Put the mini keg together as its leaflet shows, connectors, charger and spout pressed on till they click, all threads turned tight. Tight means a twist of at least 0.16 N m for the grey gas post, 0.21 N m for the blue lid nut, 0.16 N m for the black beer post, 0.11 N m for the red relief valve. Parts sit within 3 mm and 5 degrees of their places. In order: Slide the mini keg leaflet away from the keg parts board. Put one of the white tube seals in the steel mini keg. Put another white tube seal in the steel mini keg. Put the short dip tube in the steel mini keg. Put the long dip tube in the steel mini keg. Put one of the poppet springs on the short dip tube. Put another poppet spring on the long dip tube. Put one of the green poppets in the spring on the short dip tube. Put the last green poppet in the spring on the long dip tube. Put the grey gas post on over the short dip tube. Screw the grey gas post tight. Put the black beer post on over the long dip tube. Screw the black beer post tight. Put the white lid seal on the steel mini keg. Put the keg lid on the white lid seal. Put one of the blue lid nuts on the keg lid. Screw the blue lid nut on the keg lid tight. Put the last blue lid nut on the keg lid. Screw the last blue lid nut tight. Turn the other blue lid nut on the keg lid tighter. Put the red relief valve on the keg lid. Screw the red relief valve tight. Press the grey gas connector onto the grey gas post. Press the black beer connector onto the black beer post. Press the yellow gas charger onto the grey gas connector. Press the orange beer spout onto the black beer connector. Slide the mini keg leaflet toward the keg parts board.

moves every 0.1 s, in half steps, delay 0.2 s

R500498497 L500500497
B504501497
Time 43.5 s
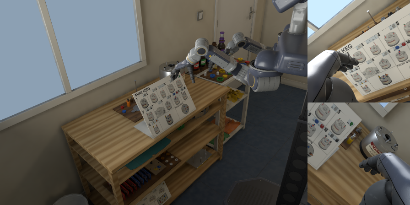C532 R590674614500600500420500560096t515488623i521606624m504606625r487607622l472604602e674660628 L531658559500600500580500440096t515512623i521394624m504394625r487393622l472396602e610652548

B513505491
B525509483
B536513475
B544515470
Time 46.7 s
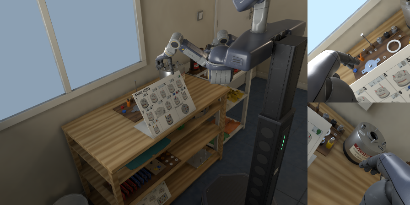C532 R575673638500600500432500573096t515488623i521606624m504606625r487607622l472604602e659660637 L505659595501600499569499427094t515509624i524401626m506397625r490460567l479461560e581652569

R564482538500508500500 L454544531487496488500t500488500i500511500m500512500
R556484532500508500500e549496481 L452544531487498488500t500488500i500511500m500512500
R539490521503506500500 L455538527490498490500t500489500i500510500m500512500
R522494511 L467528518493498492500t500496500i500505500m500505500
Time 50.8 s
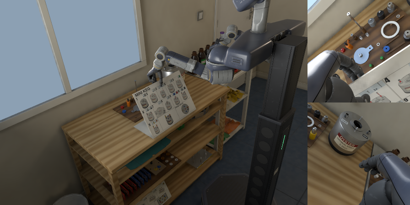C532 R590670647500600500437500578096t515488623i521606624m504606625r487607622l472604602e673660631 L493685602514598485569480431022t515473624i524436625m507436625r490459566l479461559e570657568

Lt500496500i500505500m500505500
Lt500496500i500506500m500505500
Lt500496500i500506500m500506500
Lt500496500i500506500m500506500
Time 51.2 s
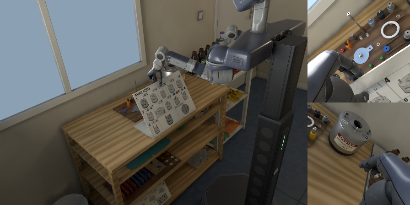C532 R590670647500600500437500578096t515488623i521606624m504606625r487607622l472604602e673660631 L493685602514598485569480431011t515469624i524442626m507442626r490459566l479461559e570657568

Lt500495500i500505500m500505500
Lt500495500
Lt500496499i499503499m499502499
Lt502481492i497510495m499509494r500500498l500499499
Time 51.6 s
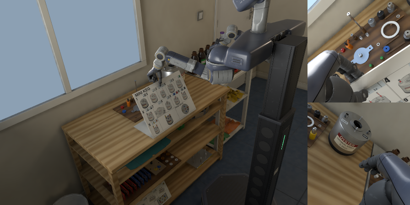C532 R590669647500600500437500578096t515488623i521606624m504606625r487607622l472604602e673660631 L493685602514598485569480431001t515465625i524448626m507448626r490459566l479461559e570657568

Lt504467484i495517492m498516490r500500497l501500497
Lt505462479i495519490m498519488l501499497
L500498497r500500497
Li494520490m498519488r500500497l500500498
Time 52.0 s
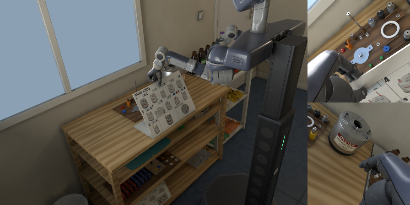C532 R590670647500600500437500578096t515488623i521606624m504606625r487607622l472604602e673660631 L493685602514598485569479431000t515462624i524450625m506449625r490459563l479461557e570657568

Ll500500498
Lr500500497l500500498
L498498496
L486498485r500499497l500499498
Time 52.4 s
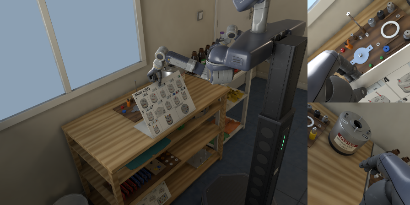C532 R590670647500600500437500578096t515488623i521606624m504606625r487607622l472604602e673660631 L493685602514598485569479431000t515462623i523450625m506450625r491460560l479460554e569657568

L470496467
L454496451
L441498441r499499498l500499499e453492503
L438498436e449490502
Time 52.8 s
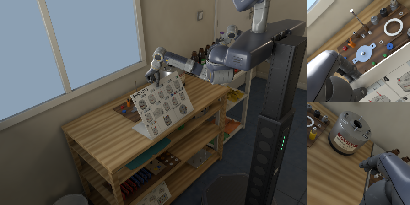C532 R590670647500600500437500578096t515488623i521606624m504606625r487607622l472604602e673660631 L487685597514598485569479431000t515462623i523450625m506450625r491459557l479459552e565657568

L439498437e444492498
L439498437e442494494
L439498437e440492490
L438498436e438490489
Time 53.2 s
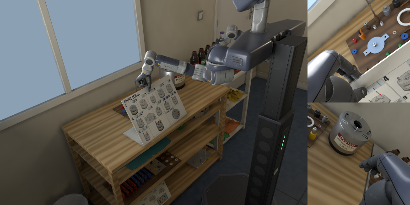C532 R590670647500600500437500578096t515488623i521606624m504606625r487607622l472604602e673660632 L473685583515598485569479431000t515462623i523450625m506450625r490458556l478459551e553655568

L438500436e438490486
L439500437e436490482
L439498437e437488478
L439498437e436486475
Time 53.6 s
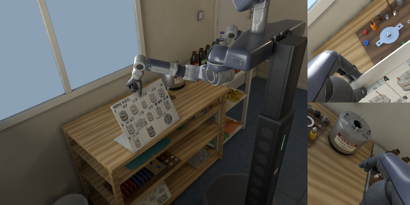C532 R590669647500600500437500578096t515488623i521606624m504606625r487607622l472604602e673660631 L458685568515598485569479431000t515462623i523450625m506450625r490458556l478459551e540653565

L439498437e436484472
L439498437
L439498437
L439498437
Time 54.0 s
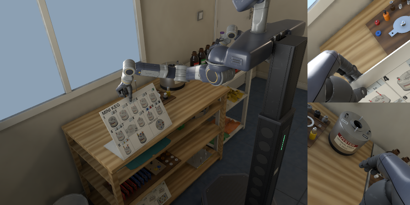C532 R590670647500600500437500578096t515488623i521606624m504606625r487607622l472604602e673660631 L446685556515598485569479431000t515462623i523450625m506450625r490458556l478459551e526650559

L439498437
L439498437
L443498440e444474448
L453500453
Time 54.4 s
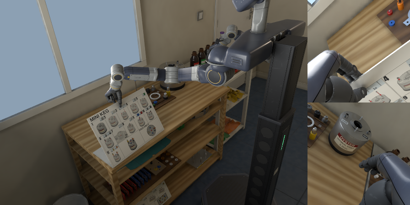C532 R590669647500600500437500578096t515488623i521606624m504606625r487607622l472604602e673660631 L433685543515598485569479431000t515462623i523450625m506450625r490458556l478459551e512646548

L466498465
L481500478
L491498488
L496498495
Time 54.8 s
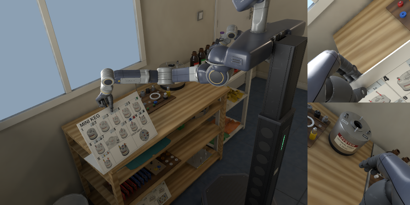C532 R590669647500600500437500578096t515488623i521606624m504606625r487607622l472604602e673660631 L424685535515598485569479431000t515462623i523450625m506450625r490458556l478459551e505642540

hold
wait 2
Lt504464480i494521489m498518489r500499499l500500499
hold
L504498501
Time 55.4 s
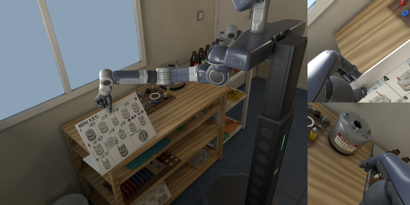C532 R590669647500600500437500578096t515488623i521606624m504606625r487607622l472604602e673660631 L424685534515598485569479431000t515462624i524450625m506450625r490457556l478458551e505642539

hold
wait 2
Lt502477490i496513494m498511493
Lt500496499i499502499m500502499
Lt500501500i500499500m500499500
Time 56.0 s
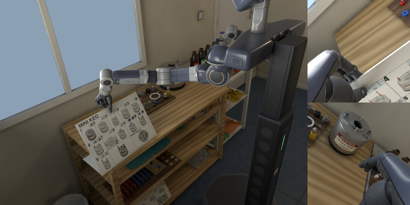C532 R590669647500600500437500578096t515488623i521606624m504606625r487607622l472604602e673660631 L424685535515598485569479431000t515462624i523450625m508450625r490457555l478458551e505642540

Lt500502500i501498500m499498500
Lt500503500i500497500m500497500
Lt500505500i501492500m499492500r500501502l500501501
Lt500514500i500483500m499483500r500503503
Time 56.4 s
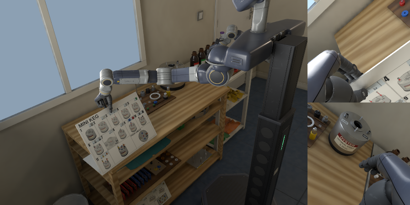C532 R590669647500600500437500578096t515488623i521606624m504606625r487607622l472604602e673660631 L424685535514598485569479431003t515465624i524447626m508447625r490457555l478458551e505642540

Lt500519500i500479500m499478500r500500505l500501504
Lt500513500r500501504l501501504
Lr500500507l501501506
Lr500501505
